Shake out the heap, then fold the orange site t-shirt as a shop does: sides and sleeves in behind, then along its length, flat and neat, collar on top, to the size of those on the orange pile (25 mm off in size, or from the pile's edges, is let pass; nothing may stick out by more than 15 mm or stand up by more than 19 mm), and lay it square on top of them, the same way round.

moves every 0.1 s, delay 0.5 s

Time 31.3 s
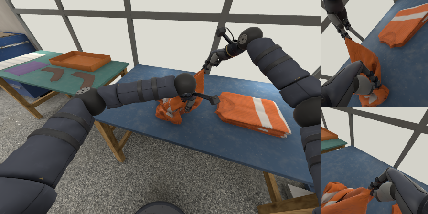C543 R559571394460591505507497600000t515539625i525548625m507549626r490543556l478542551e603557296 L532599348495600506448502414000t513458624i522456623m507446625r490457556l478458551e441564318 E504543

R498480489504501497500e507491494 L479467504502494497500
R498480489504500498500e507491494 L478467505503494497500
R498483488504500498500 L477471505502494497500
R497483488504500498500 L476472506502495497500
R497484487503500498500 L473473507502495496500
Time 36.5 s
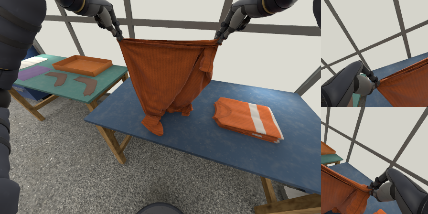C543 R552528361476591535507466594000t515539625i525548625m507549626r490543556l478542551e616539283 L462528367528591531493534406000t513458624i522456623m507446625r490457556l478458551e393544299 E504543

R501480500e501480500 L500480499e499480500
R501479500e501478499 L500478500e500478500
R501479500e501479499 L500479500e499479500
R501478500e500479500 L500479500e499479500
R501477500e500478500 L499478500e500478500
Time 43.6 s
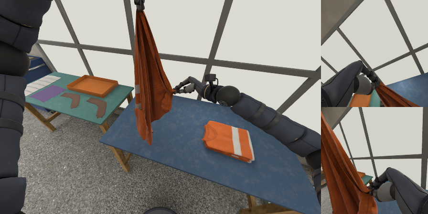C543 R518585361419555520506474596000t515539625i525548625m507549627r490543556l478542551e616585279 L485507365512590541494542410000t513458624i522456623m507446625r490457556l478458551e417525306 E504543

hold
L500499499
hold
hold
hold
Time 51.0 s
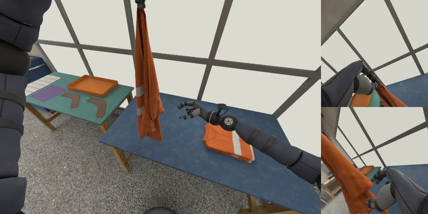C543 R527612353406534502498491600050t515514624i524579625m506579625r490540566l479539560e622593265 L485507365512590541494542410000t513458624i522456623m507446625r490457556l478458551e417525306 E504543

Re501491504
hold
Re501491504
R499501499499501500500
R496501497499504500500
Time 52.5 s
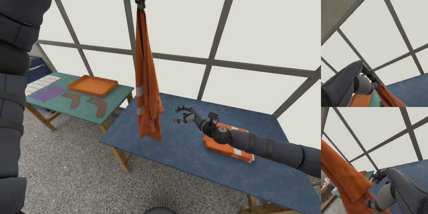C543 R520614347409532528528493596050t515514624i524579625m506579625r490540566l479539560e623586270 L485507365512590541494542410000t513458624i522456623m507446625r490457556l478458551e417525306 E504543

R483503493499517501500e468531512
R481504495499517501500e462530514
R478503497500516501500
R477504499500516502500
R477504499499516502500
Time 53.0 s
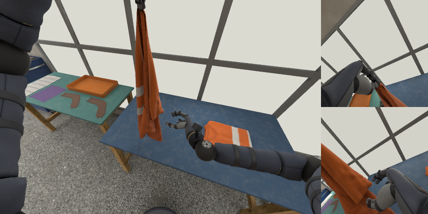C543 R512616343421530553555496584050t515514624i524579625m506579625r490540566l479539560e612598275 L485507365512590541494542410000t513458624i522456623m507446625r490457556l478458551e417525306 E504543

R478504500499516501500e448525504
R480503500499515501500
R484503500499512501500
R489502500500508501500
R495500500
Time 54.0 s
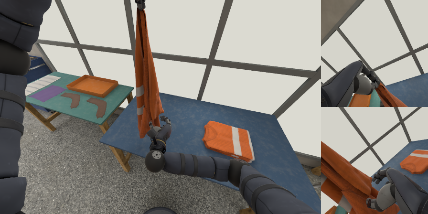C543 R495619343454529584588500548050t515514624i524579625m506579625r490540566l479539560e571619282 L485507365512590541494542410000t513458624i522456623m507446625r490457556l478458551e417525306 E504543

hold
hold
hold
hold
hold
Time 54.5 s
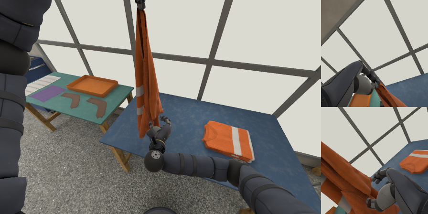C543 R495619343454529584588500548050t515514624i524579625m506579625r490540566l479539560e571619282 L485507365512590541494542410000t513458624i522456623m507446625r490457556l478458551e417525306 E504543

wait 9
R498501502
R496502506e494504497
R493503510e490507494
R492504512e489505497
R492504514
R492504514500501500500
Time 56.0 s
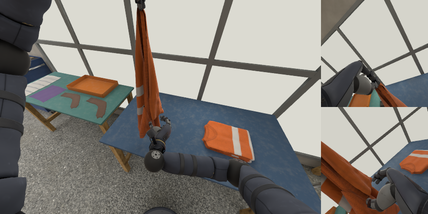C543 R495619343454529584588500548050t515514624i524579625m506579625r490540566l479539560e571619282 L485507365512590541494542410000t513458624i522456623m507446625r490457556l478458551e417525306 E504543

R494503511
R495502507
R498501503
hold
R500499500
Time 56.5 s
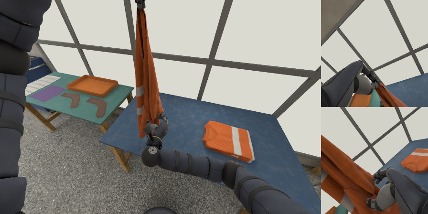C543 R491621349454529584588500548050t515514624i524579625m506579625r490540566l479539560e566621282 L485507365512590541494542410000t513458624i522456623m507446625r490457556l478458551e417525306 E504543

hold
hold
R500500499
hold
hold
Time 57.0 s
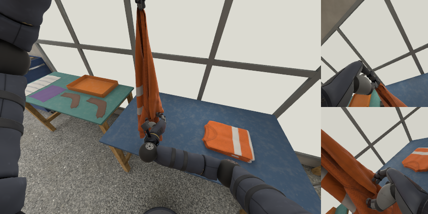C543 R489622352455529585588500547050t515514624i524579625m506579625r490540566l479539560e564621282 L485507365512590541494542410000t513458624i522456623m507446625r490457556l478458551e417525306 E504543

hold
hold
hold
hold
hold
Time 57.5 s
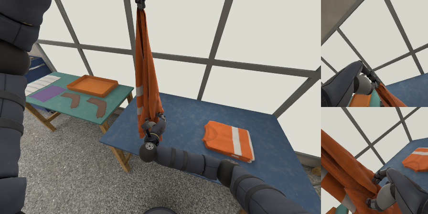C543 R489622352455529585588500547050t515514624i524579625m506579625r490540566l479539560e564621282 L485507365512590541494542410000t513458624i522456623m507446625r490457556l478458551e417525306 E504543

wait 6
Rt500505500i500495500m500495500
hold
Rt500505500i500495500
Rt500504500i500495500m500496500
Rt500504500i500495500m500496500
Rt500504500i500495500m500496500
Rt500504500i500495500m500496500
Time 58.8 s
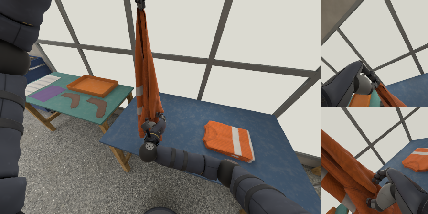C543 R489622352455529585588500547042t515518624i524575625m506575625r490540566l479539560e564621282 L485507365512590541494542410000t513458624i522456623m507446625r490457556l478458551e417525306 E504543

Rt500504500i500495500m500496500
Rt500504500i500495500m500496500
Rt500505500i500495500m500496500
Rt500505500i500495500m500496500
Rt500505500i500495500m500496500
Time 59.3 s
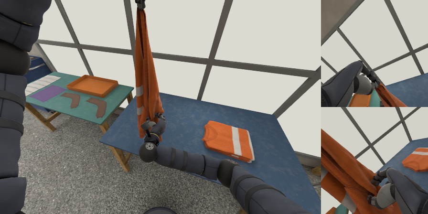C543 R489622352455529585588500547031t515523624i524569625m506570625r490540566l479539560e564621282 L485507365512590541494542410000t513458624i522456623m507446625r490457556l478458551e417525306 E504543

Rt500505500i500495500m500496500
Rt500504500i500495500m500496500
Rt500505500i500495500m500496500
Rt500505500i500495500m500496500
Rt500505500i500494500m500496500
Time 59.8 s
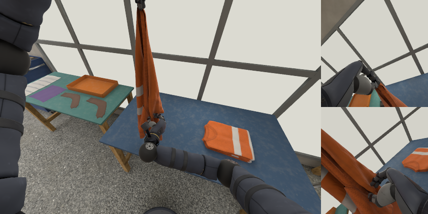C543 R489622352455529585588500547018t515530625i524561625m506564625r490540566l479539560e564621282 L485507365512590541494542410000t513458624i522456623m507446625r490457556l478458551e417525306 E504543

Rt500505500i500494500m500495500
Rt499505500i500494499m500495500
Rt499506499i500494498m500495500
Rt500508499m500495500
Rt500508499m500495500
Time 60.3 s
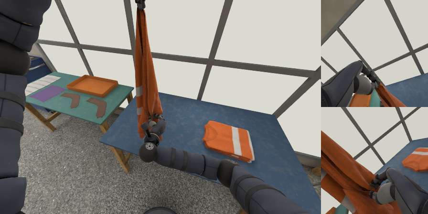C543 R489622352455529585588500547005t516536625i524554626m506558625r490540566l479539560e564621282 L485507365512590541494542410000t513458624i522456623m507446625r490457556l478458551e417525306 E504543

Rt501503499m500494500
Rt501508497i498498499m500497498
Rt503522492i496492497m499491495r500500498l500501498
Rt504534485i494487494m498487491r500500497l500500497
Rt505538481i494483492m498483490l501500497
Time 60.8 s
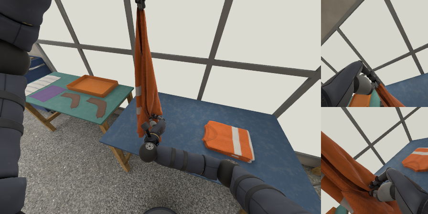C543 R489622352455529585588500547000t514539626i526550625m506552626r490540566l479539560e564621282 L485507365512590541494542410000t513458624i522456623m507446625r490457556l478458551e417525306 E504543

Rr500500497l501500497
Ri499481491r500500497
Rl500500498
Ri495483492r500500497l500500498
Rl500500498
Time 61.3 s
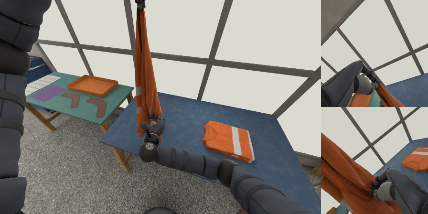C543 R489622352455529585588500547000t515539625i521551626m508551626r490540563l479539557e564621282 L485507365512590541494542410000t513458624i522456623m507446625r490457556l478458551e417525306 E504543

Rr500501497l500501498
Rl500501498
Rr500501498
Rl500501499
Rr499501499l500501499
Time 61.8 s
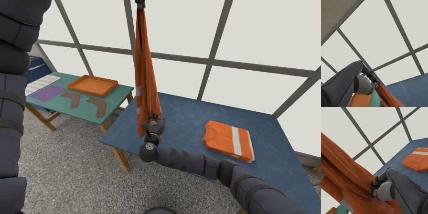C543 R489622352455529585588500547000t514540625i523549625m507551626r490540559l479540553e564621282 L485507365512590541494542410000t513458624i522456623m507446625r490457556l478458551e417525306 E504543

Rr499501499
Rl500501499
Rr500501499
Rr500502499
hold
hold
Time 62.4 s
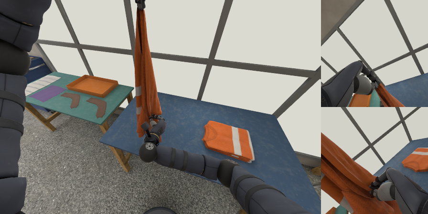C543 R489622352455529585588500547000t514540625i523549625m507551626r490542557l478541551e564621282 L485507365512590541494542410000t513458624i522456623m507446625r490457556l478458551e417525306 E504543

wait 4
R506498498501496500500 L499500500
R513496495501492499500 L499501500
R521493493501488499500e542491498 L499502499
R526491491501485499500 L499503499
R529490491501484499500 L498503500
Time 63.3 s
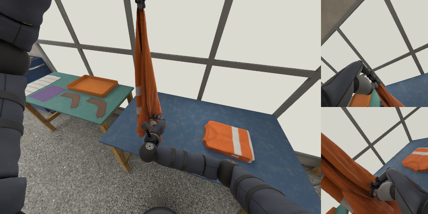C543 R489622352455529585588500547000t514540625i523549625m507551626r490543556l478542551e564621282 L485507365512590541494542410000t513458624i522456623m507446625r490457556l478458551e417525306 E504543

R528490491501483498500 L497503500
R527489493501483498500 L496503500
R527488496501483499500 L495504500
R524488499501483498500 L495504500
R521489502501484496500 L496503499
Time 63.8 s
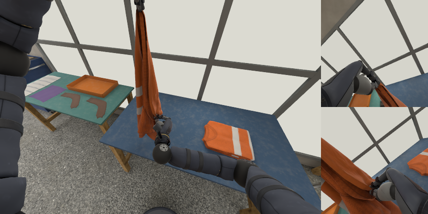C543 R498619348440529575577498563000t514540625i523549625m507551626r490543556l478542551e586616280 L483508365512590541494542410000t513458624i522456623m507446625r490457556l478458551e415526306 E504543

R519490504501484496500e533465491 L497503499
R519489505502484496500e530460493 L496504500
R520488506502484496500e527452497 L495505501
R520487507501483496500e522451498 L494504500
R520486508501483495500e517457496 L494504500
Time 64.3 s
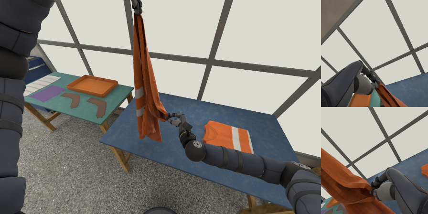C543 R511613345421530553554494584000t514541625i523549625m507551626r490543556l478542551e612601273 L481510366512590542494542410000t513458624i522456623m507446625r490457556l478458551e413528306 E504543

R520486507501484495500e513465494 L495504500
R520484507501484496500e510470494 L494505500
R521481507501485495500 L493505499
R522477507501491493500 L492506500499500499500
R523473506502498490500 L490507501499501498500
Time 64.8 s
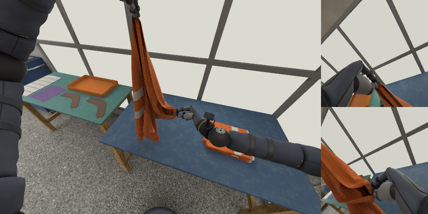C543 R521607348411536528526488596000t514541625i523549625m507551626r490543556l478542551e625577270 L479512366512590541494542410000t513458624i522456623m507446625r490457556l478458551e410530305 E504543

R523470506503502489500 L488508500499501497500
R523467506503503489500 L487508499498501497500
R524466506503504489500 L488508500498501497500
R526464507503504488500 L488508501498502498500
R522468506503503489500 L490508501499502498500
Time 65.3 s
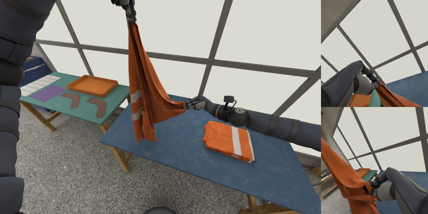C543 R533597351411545509502485599000t514541625i523549625m507551626r490543556l478542551e629557268 L475516366513590541494542409000t513458624i522456623m507446625r490457556l478458551e406534304 E504543

R515476504502502492500 L493505500499501498500
R510484503501502495500e496482493 L494504500
R509486502501501496500e499491493 L495503500499500499500
R510485503501502495500e501494492 L496503500
R511481503502502494500 L495503500499501499500
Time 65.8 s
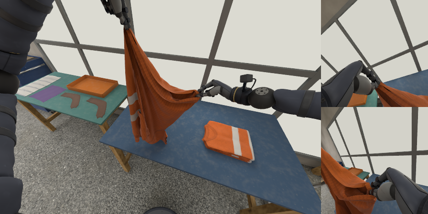C543 R547580355423562517505479598000t514541625i523549625m507551626r490543556l478542551e626529261 L469521367519591538494539408000t513458624i522456623m507446625r490457556l478458551e400539303 E504543

R514471503502503492500e501492488 L491505500499501498500
R516462503502504489500e502494487 L487507501499501496500
R513458503502504488500e503498490 L485507500499502496500
R511457503502504487500e502501495 L485506500498502496500
R510456502502503487500e501501499 L486505501498502496500
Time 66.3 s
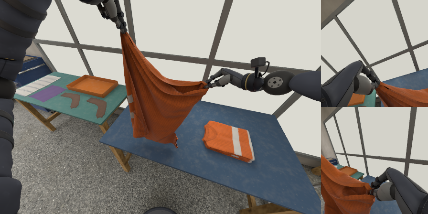C543 R552572357430568521506476597000t514541625i523549625m507551626r490543556l478542551e626524257 L466523367521591536494538408000t513458624i522456623m507446625r490457556l478458551e397541301 E504543

R510456502502503488500e499500503 L487505502499501496500
R509457502502504488500e496495505 L487506501499501496500
R508459501502504488500 L488505500498502496500
R505466500502503491500 L489504500498501497500
R503477500501502494500 L491503500499501498500
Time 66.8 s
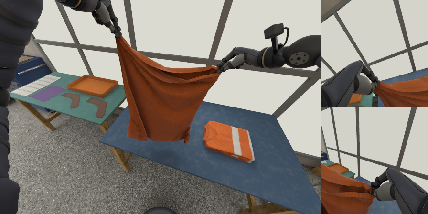C543 R561551359448580528507471595000t514541625i523549625m507551626r490543556l478542551e627522254 L460526367528590533494536407000t513458624i522456623m507446625r490457556l478458551e392546298 E504543

R502489500501501497500
hold
L502499500500500500500
hold
hold
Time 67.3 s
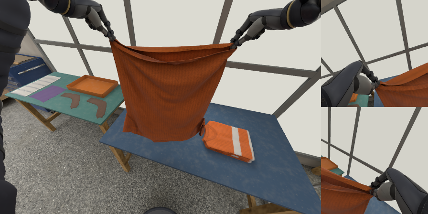C543 R566531360466588534506466594000t514541625i523549625m507551626r490543556l478542551e623518255 L454529367535589530494534406000t513458624i522456623m507446625r490457556l478458551e387550295 E504543

hold
R498499499 L498500499
hold
hold
R500500499
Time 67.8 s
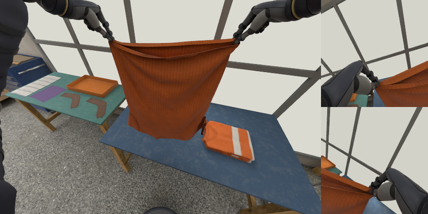C543 R566530360467588535506466594000t514541625i523549625m507551626r490543556l478542551e623517255 L453529368536589529493534406000t513458624i522456623m507446625r490457556l478458551e387550294 E504543

hold
hold
hold
hold
hold
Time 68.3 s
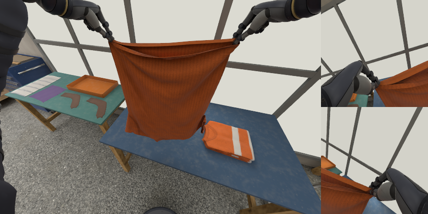C543 R566530360468588535506466594000t514541625i523549625m507551626r490543556l478542551e623517255 L453530367536589529494534406000t513458624i522456623m507446625r490457556l478458551e387550294 E504543

hold
hold
hold
hold
hold
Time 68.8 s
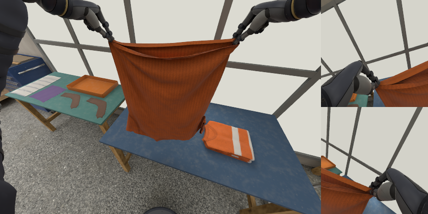C543 R566530360468588535506466594000t514541625i523549625m507551626r490543556l478542551e623517255 L453530367536589529494534406000t513458624i522456623m507446625r490457556l478458551e387550294 E504543

hold
hold
hold
hold
hold
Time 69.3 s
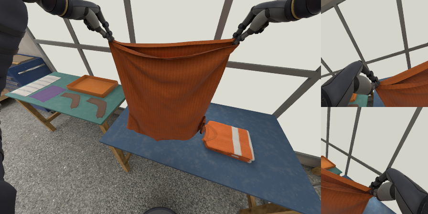C543 R566530360467588535506466594000t514541625i523549625m507551626r490543556l478542551e623517255 L453530367536589529494534406000t513458624i522456623m507446625r490457556l478458551e387550294 E504543

hold
hold
hold
hold
hold
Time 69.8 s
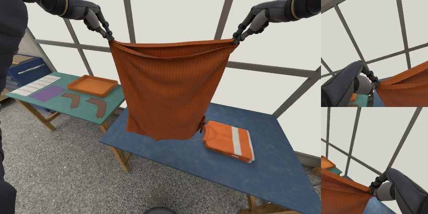C543 R566530360467588535506466594000t514541625i523549625m507551626r490543556l478542551e623517255 L453530367536589529494534406000t513458624i522456623m507446625r490457556l478458551e387550294 E504543

hold
hold
hold
hold
hold
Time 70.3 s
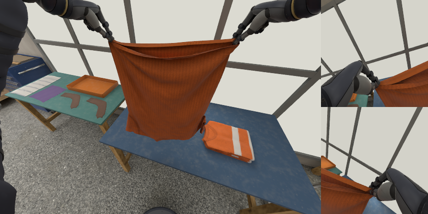C543 R566530360468588535506466594000t514541625i523549625m507551626r490543556l478542551e623517255 L453530367536589529494534406000t513458624i522456623m507446625r490457556l478458551e387550294 E504543

hold
hold
hold
hold
hold
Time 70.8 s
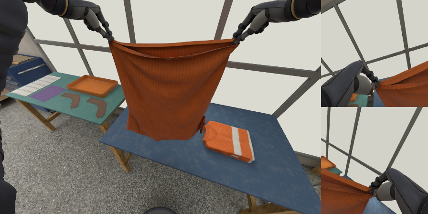C543 R566530360468588535506466594000t514541625i523549625m507551626r490543556l478542551e623517255 L453530367536589529494534406000t513458624i522456623m507446625r490457556l478458551e387550294 E504543

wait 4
R504485499 L496485500
R507469503 L494469504
R506457521e479482518 L497457521
R505454539e467479532 L501454539
R501488521e487493515 L501489522e513488507
R499537488e519513484 L499537488e474523486
R499552467e530521471 L496554468
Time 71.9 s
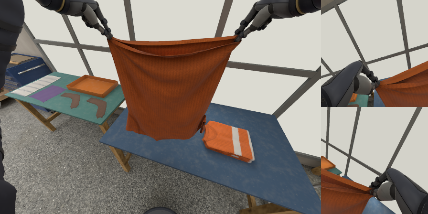C543 R567521361467588535506466594000t514541625i523549625m507551626r490543556l478542551e622516256 L452521369536589529493534406000t513458624i522456623m507446625r490457556l478458551e389547296 E504543

R499507484501500500500e507504493 L498508484
R502457516e478484521 L501458516
R502453530e472481527 L503453529500500500500
R501505509 L502505509
R500550479 L498550479
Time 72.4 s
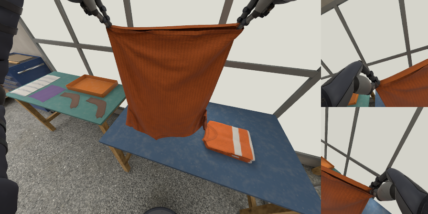C544 R567526362468588534506466594000t514541625i523549625m507551626r490543556l478542551e621515255 L452526370536589529494533406000t513458624i522456623m507446625r490457556l478458551e389547294 E504543

R498549465e528520470 L496550465
R497515471 L497517471
R498494486 L498496485
hold
hold
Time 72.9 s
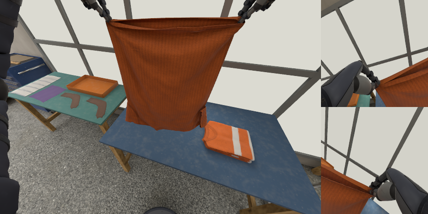C544 R568524364468589534506467594000t514541625i523549625m507551626r490543556l478542551e620515256 L452523372536589529494533406000t513458624i522456623m507446625r490457556l478458551e390546295 E504543

hold
hold
hold
hold
hold
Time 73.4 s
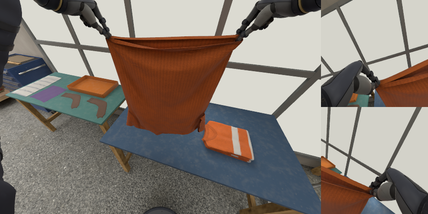C543 R567527360468588535506465594000t514541625i523549625m507551626r490543556l478542551e623516255 L451527368536588530494534406000t513458624i522456623m507446625r490457556l478458551e387549295 E504543

hold
R502501503
hold
hold
hold
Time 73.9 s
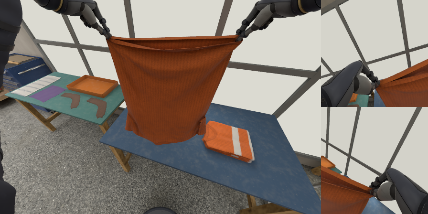C543 R567527360468588535506466594000t514541625i523549625m507551626r490543556l478542551e623516255 L451527368536588530494534406000t513458624i522456623m507446625r490457556l478458551e387549295 E504543

hold
hold
hold
hold
hold
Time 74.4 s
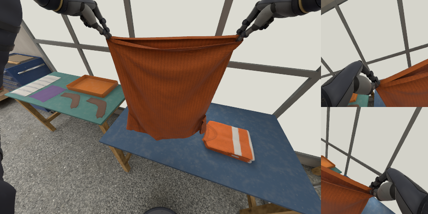C543 R568527360468588534506466594000t514541625i523549625m507551626r490543556l478542551e623516254 L451527368536588530494534406000t513458624i522456623m507446625r490457556l478458551e387549294 E504543

hold
hold
hold
hold
hold
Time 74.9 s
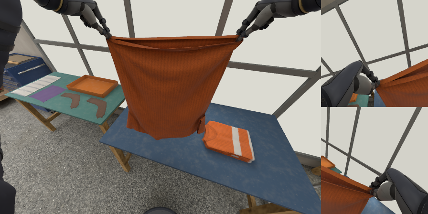C543 R568527360468588534506466594000t514541625i523549625m507551626r490543556l478542551e623516254 L451527368536588530494534406000t513458624i522456623m507446625r490457556l478458551e387549294 E504543

hold
hold
hold
hold
hold
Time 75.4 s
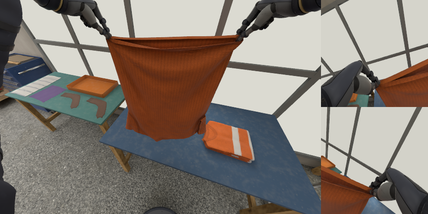C543 R568527360468588534506466594000t514541625i523549625m507551626r490543556l478542551e623516254 L451527368536588530494534406000t513458624i522456623m507446625r490457556l478458551e387549294 E504543

hold
hold
hold
hold
hold
